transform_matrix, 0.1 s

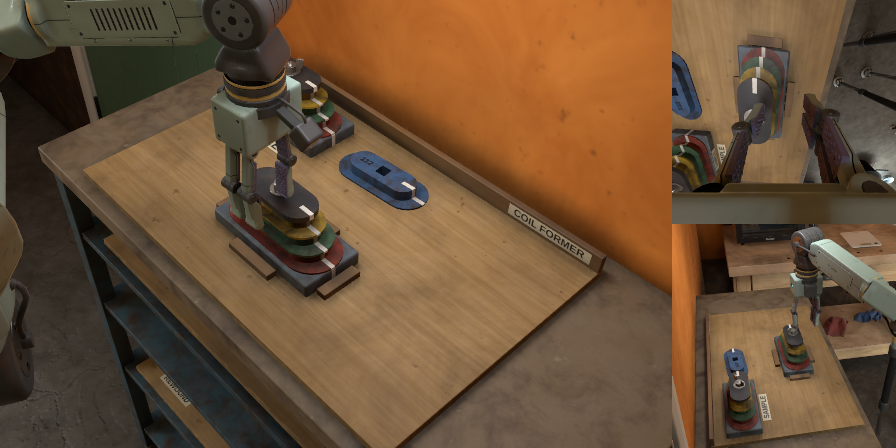R 556 -139 133, 1 0 -100, -96 28 -1, 48. Base. Camera -14 -510 739, 65 32 -69, 44 -90 0
matrix: -0.279 -0.960 0.008 0.556 -0.960 0.279 -0.003 -0.139 0.000 -0.009 -1.000 0.133; gripper: 0.048
base: 0.000 0.000 0.000

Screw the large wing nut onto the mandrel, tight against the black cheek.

matrix: -0.207 -0.978 0.001 0.554 -0.978 0.207 -0.002 -0.118 0.002 -0.001 -1.000 0.133
